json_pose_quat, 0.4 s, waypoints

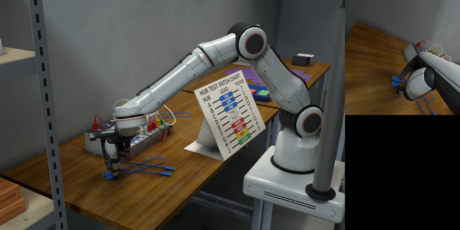R 586 386 918, 7 -5 -100, 84 -54 9, 11, tips 21 43 177, 25 89 178, 6 62 106, -14 57 94, -30 55 84. Base. Camera -199 1270 1560, 49 -80 -36, -85 -52 1
{"arm": {"position": [0.586, 0.386, 0.918], "rotation": [0.039, 0.877, 0.479, 0.019], "gripper": 0.011, "thumb": [0.021, 0.043, 0.177], "index": [0.025, 0.089, 0.178], "middle": [0.006, 0.062, 0.106], "ring": [-0.014, 0.057, 0.094], "little": [-0.030, 0.055, 0.084]}, "base": [0.000, 0.000, 0.000]}

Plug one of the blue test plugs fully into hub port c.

{"arm": {"position": [0.606, 0.376, 0.915], "rotation": [0.011, 0.877, 0.480, 0.002], "thumb": [0.021, 0.042, 0.177], "index": [0.026, 0.090, 0.178], "middle": [0.005, 0.062, 0.105]}}
